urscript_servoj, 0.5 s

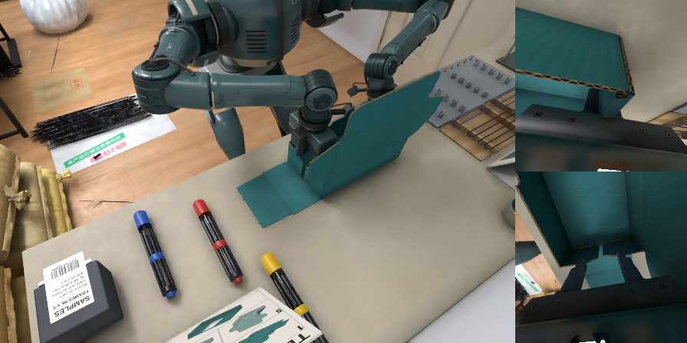R joints 103 32 -99 97 -78 86 -27, 461 -115 88, -1 1 -100, 100 2 0, 56. L joints 95 43 -103 118 -112 76 -100, 461 151 21, 37 2 -93, -2 100 2, 10. Torso joints 193. Base. Camera 819 -449 666, -53 29 -80, 50 87 -1
servoj([1.7997, 0.5613, -1.7283, 1.6976, -1.3687, 1.5075, -0.4729]) # right
rq_move(125) # right
servoj([1.6620, 0.7466, -1.7986, 2.0525, -1.9613, 1.3317, -1.7521]) # left
rq_move(232) # left
set_torso([0.193])
set_base([0.000, 0.000, 0.0000])

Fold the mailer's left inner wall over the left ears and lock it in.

servoj([1.8286, 0.5752, -1.7004, 1.7134, -1.3477, 1.5416, -0.5271]) # right
rq_move(118) # right
servoj([1.6437, 0.7492, -1.8224, 2.0558, -2.0098, 1.3180, -1.7476]) # left
rq_move(237) # left
set_torso([0.191])
set_base([0.000, 0.000, -0.0002])
